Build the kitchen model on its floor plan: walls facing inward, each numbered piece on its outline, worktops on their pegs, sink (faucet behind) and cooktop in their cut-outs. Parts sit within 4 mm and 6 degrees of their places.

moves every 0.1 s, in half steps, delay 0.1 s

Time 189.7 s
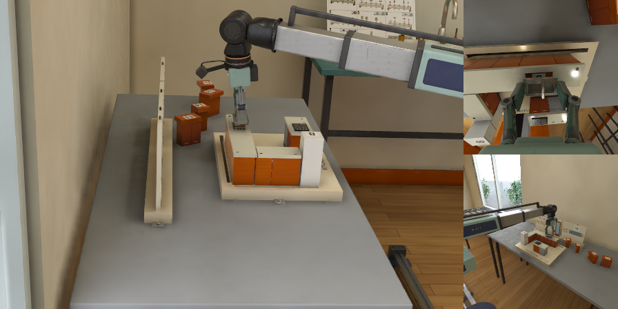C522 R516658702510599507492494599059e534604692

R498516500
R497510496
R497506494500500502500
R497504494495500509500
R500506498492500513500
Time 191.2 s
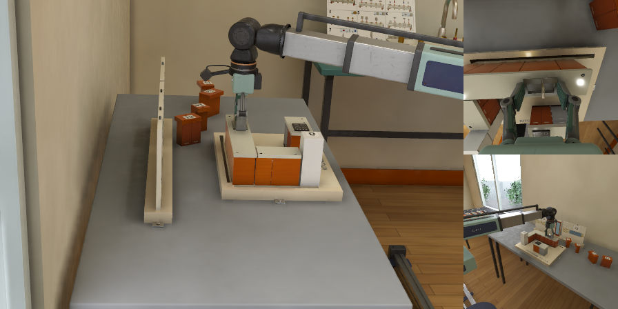C522 R516663702500600500493500600067e540607695

hold
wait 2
R498474498
R493446495500504500500
R481430483500516500500
R469430470500530500475
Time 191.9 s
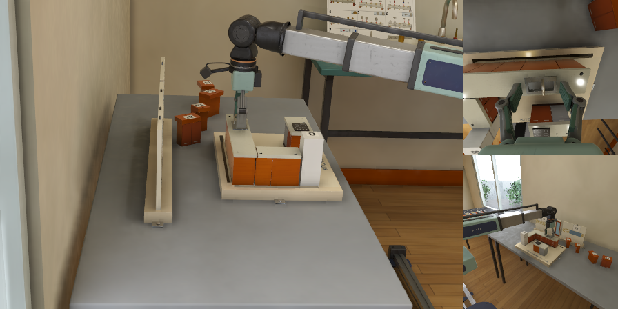C522 R516660702500600500493500600069e540605694

R458442460500540500500
R451450453500548500500
R448456449498550500500
R446458449498552500500
R446460447498552500500
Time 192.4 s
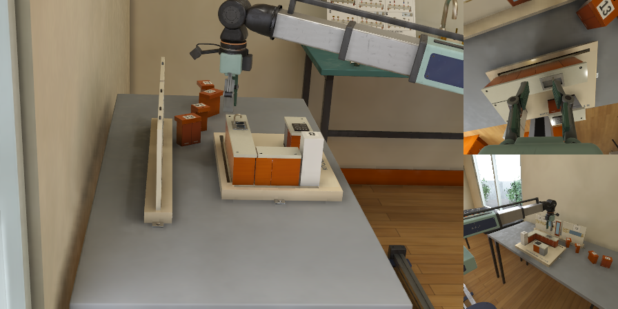C522 R507647694500600500522500597044e530593687

R446462447500554500500
R444462448500554500500
R444460448500554500500
R444460450500552500500
R446460447500552500500
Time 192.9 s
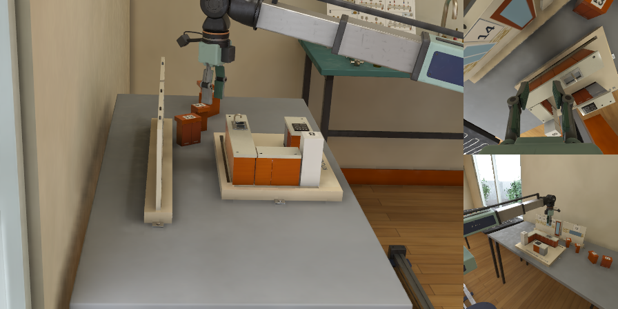C522 R497640684500600500553500585044e521587680

R446462449500552500500
R446462447500554500500
R446462447498554500500
R446464447498554500500
R446466447500552500500
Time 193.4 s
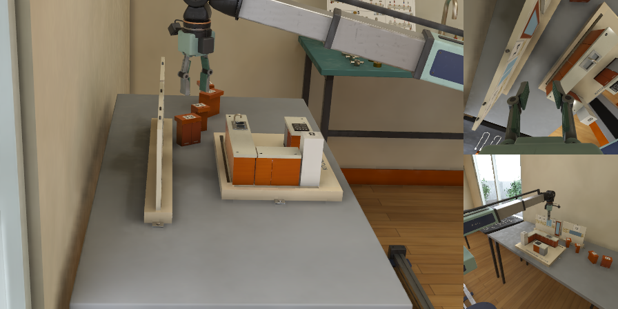C522 R486632674500600500579500561044e511581671

R444466448500552500500
R444468450500552500500
R446468449500552500500
R451476453500548500500
R455488458500544500500
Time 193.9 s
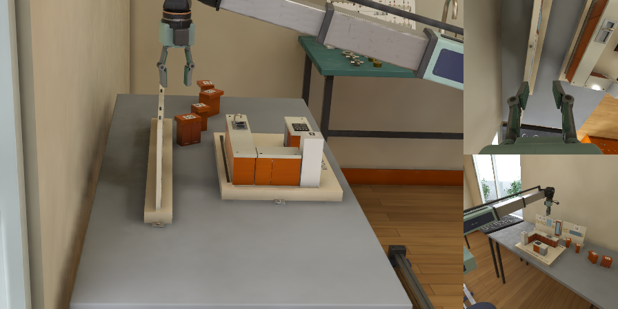C522 R476626664500600500596500529044e500574662

R467510468500532500500
R479528479500520502500
R489530492
R495520497
R498510498498502500500
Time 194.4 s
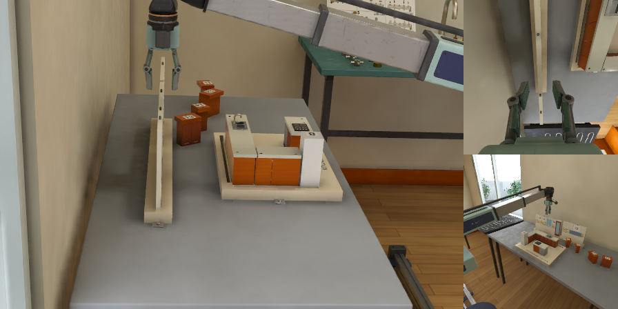C522 R469627658500600500600500509044e494575657

hold
R500500500
R500500500500500500500
R500504500
R500524500
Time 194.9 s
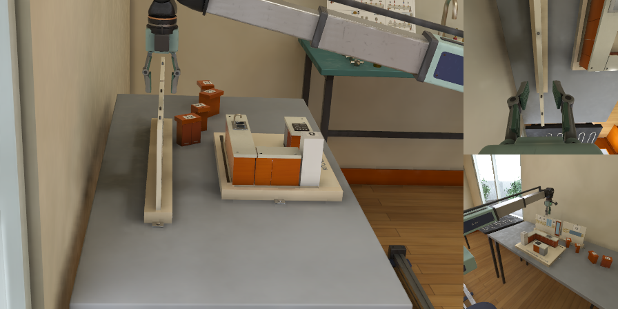C522 R469628658500600500600500508044e494577657

R500546500
R500564500
R500570500
R500564500
R500550500
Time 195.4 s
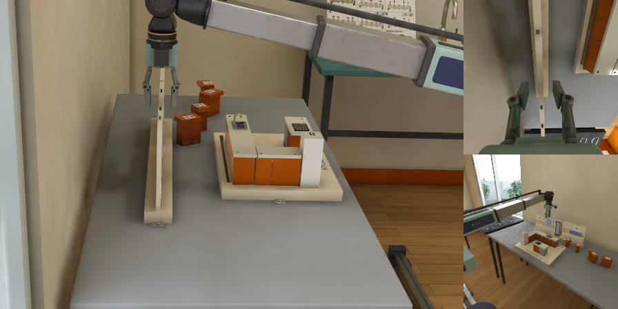C522 R469639658500600500600500508044e494586657

R500530500
R500516500
hold
R500502500500500500460
R500500500500500500460
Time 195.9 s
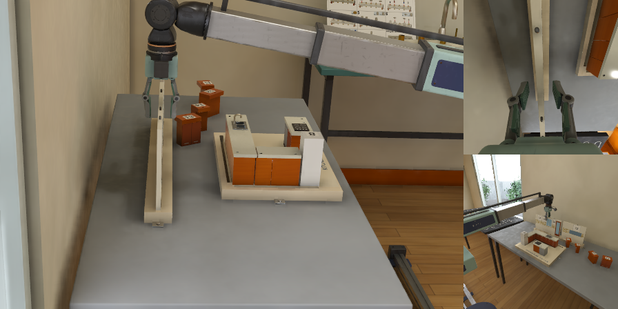C522 R469643658500600500600500508044e494590657

R500500500500500500460
R500500500500500500463
hold
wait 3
R500478500
R500456500
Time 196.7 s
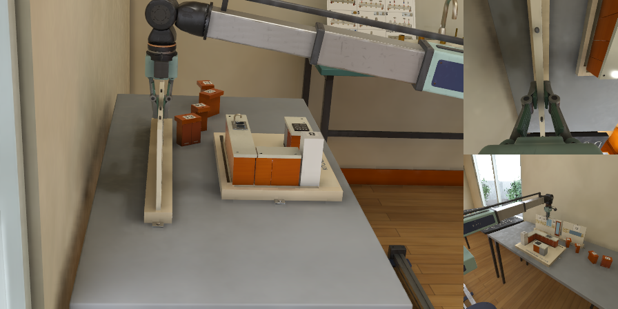C522 R469643658500600500600500508010e494590657

R500440500
R502438500
R500456500
hold
hold
